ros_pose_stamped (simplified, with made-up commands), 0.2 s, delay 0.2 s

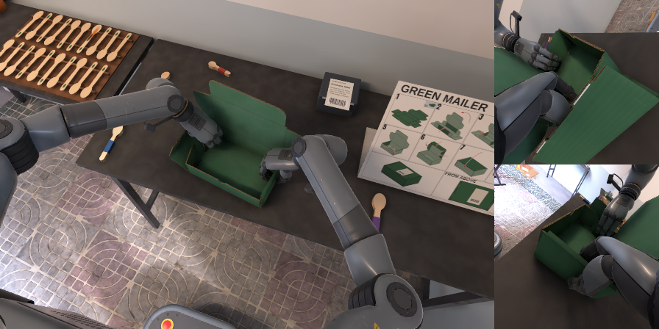R 621 -129 814, -3 3 -100, 6 100 3, 12, tips 17 32 123, 25 62 124, 6 58 125, -13 56 121. L 674 96 819, 30 -1 -95, 26 96 7, 0, tips 17 -39 123, 24 -54 124, 6 -53 123, -13 -50 120. Base. Camera 209 -184 1659, 45 15 -88, 32 -95 0
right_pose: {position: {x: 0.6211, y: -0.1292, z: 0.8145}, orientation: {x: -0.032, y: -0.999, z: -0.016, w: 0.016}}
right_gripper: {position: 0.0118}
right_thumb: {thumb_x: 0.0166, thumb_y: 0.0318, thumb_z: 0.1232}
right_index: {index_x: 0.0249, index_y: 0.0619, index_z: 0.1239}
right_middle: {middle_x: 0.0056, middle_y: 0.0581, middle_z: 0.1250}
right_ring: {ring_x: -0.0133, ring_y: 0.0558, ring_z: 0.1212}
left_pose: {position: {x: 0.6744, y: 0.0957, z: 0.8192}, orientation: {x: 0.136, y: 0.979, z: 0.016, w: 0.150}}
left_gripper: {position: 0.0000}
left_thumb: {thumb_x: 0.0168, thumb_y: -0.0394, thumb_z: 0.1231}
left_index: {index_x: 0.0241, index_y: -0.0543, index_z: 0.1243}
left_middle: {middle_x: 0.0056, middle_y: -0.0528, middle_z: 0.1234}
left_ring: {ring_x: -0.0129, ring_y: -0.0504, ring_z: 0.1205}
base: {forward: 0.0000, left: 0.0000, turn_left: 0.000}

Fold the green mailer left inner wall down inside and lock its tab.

right_pose: {position: {x: 0.6219, y: -0.1315, z: 0.8141}, orientation: {x: -0.032, y: -0.999, z: -0.016, w: 0.018}}
right_gripper: {position: 0.0000}
right_thumb: {thumb_x: 0.0217, thumb_y: 0.0688, thumb_z: 0.1059}
right_index: {index_x: 0.0236, index_y: 0.0406, index_z: 0.1160}
right_middle: {middle_x: 0.0056, middle_y: 0.0481, middle_z: 0.1191}
right_ring: {ring_x: -0.0134, ring_y: 0.0514, ring_z: 0.1189}
left_pose: {position: {x: 0.6734, y: 0.0961, z: 0.8141}, orientation: {x: 0.138, y: 0.979, z: 0.018, w: 0.146}}
left_thumb: {thumb_x: 0.0193, thumb_y: -0.0580, thumb_z: 0.1156}
left_index: {index_x: 0.0232, index_y: -0.0425, index_z: 0.1194}
left_middle: {middle_x: 0.0056, middle_y: -0.0494, middle_z: 0.1218}
left_ring: {ring_x: -0.0130, ring_y: -0.0492, ring_z: 0.1194}
